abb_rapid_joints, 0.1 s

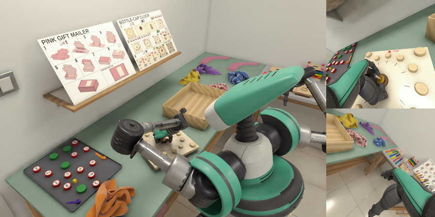R joints 125 138 -67 125 -100 96 -151, 223 -588 206, 1 2 -100, 65 -76 -1, 96, tips 15 -12 123, 21 106 124, 4 106 125, -13 107 122, -28 104 102. L joints 127 25 -114 117 63 -80 129, 518 22 37, 8 -16 -98, -87 -49 1, 11, tips 18 -28 106, 18 -65 107, 7 -43 71, -10 -40 64, -21 -39 58. Torso joints 130. Base. Camera -158 595 824, 64 -54 -55, -64 -77 1
T_ROB_R: MoveAbsJ [125.3,138.3,-66.6,125.1,-100.5,95.8,-150.8], vmax, fine, tool0;
T_ROB_R: g_MoveTo 96.0;
T_ROB_R: Set_thumb [15.0,-12.0,123.1];
T_ROB_R: Set_index [21.1,105.7,124.2];
T_ROB_R: Set_middle [4.0,106.3,125.3];
T_ROB_R: Set_ring [-12.5,106.7,121.6];
T_ROB_R: Set_little [-28.1,104.4,102.2];
T_ROB_L: MoveAbsJ [127.1,25.3,-113.8,117.2,63.3,-80.4,129.2], vmax, fine, tool0;
T_ROB_L: g_MoveTo 11.4;
T_ROB_L: Set_thumb [18.1,-27.7,105.9];
T_ROB_L: Set_index [17.9,-64.7,107.0];
T_ROB_L: Set_middle [6.6,-43.4,71.4];
T_ROB_L: Set_ring [-10.2,-40.1,63.6];
T_ROB_L: Set_little [-21.3,-39.3,57.5];
Set_torso [130.2];
Set_base [0.0,0.0,0.0];

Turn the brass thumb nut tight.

T_ROB_R: MoveAbsJ [125.3,138.3,-66.7,125.2,-100.6,95.7,-150.8], vmax, fine, tool0;
T_ROB_R: Set_thumb [14.9,-12.0,123.1];
T_ROB_L: MoveAbsJ [128.2,36.0,-116.4,121.4,58.8,-59.9,102.5], vmax, fine, tool0;
T_ROB_L: g_MoveTo 0.0;
T_ROB_L: Set_thumb [18.0,-34.2,104.0];
T_ROB_L: Set_index [19.0,-56.3,105.1];
T_ROB_L: Set_middle [6.6,-43.5,69.1];
T_ROB_L: Set_ring [-10.2,-40.4,61.4];
T_ROB_L: Set_little [-20.3,-40.3,54.5];
